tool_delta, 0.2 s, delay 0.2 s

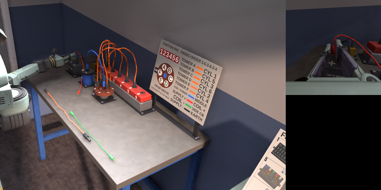R -424 789 1853, 69 -2 73, 73 0 -69, 11. Base. Camera 909, 3 50 87, 100 -7 0

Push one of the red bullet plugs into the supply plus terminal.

R497501502500500500489
